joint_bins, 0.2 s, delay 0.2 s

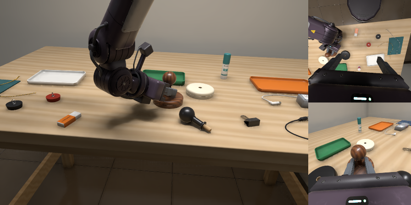R joints 82 22 -137 80 -39 -67 -1, 624 -268 39, 81 -44 -40, -48 -88 0, 29. L joints 140 -8 -139 85 -34 53 -172, 512 -29 312, 0 0 -100, 0 100 0, 110. Torso joints 755. Camera 10 -388 308, 87 22 -44, 27 -96 3

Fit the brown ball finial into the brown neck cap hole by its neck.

128 128 128 128 128 128 128 106 128 128 128 128 128 128 128 255 128
